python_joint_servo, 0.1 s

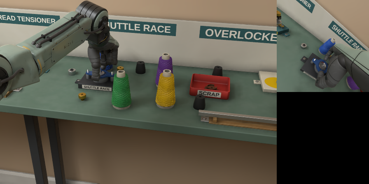R joints 0 8 91 14 -65 -23, 627 65 35, 0 0 -100, 93 37 0, 29, tips 22 24 130, 22 89 131, 8 54 76, -13 51 68. Torso joints 687. Camera -157 -558 546, 74 45 -50, 53 -85 1
arm.servo_j([-0.003, 0.145, 1.593, 0.245, -1.135, -0.406])
arm.gripper.move(0.029)
arm.move_thumb(0.022, 0.024, 0.130)
arm.move_index(0.022, 0.089, 0.131)
arm.move_middle(0.008, 0.054, 0.076)
arm.move_ring(-0.013, 0.051, 0.068)
torso.move(0.687)

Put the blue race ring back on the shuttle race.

arm.servo_j([-0.003, 0.144, 1.590, 0.246, -1.130, -0.407])
arm.gripper.move(0.014)
arm.move_thumb(0.022, 0.036, 0.127)
arm.move_index(0.024, 0.077, 0.127)
arm.move_ring(-0.013, 0.051, 0.069)
